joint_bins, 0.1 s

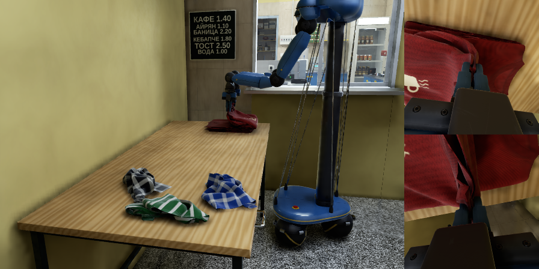R joints -12 22 76 0 -94 -78, 571 -109 959, 6 2 -100, 100 1 6, 10. L joints -12 22 76 0 -94 102, 570 112 959, 6 -2 -100, 100 0 6, 8. Torso joints 837. Base. Camera 204 2363 1359, 23 -94 -25, -97 -24 -2

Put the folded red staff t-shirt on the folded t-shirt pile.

129 136 110 128 136 127 18 129 137 109 128 134 127 11 128 128 128 128
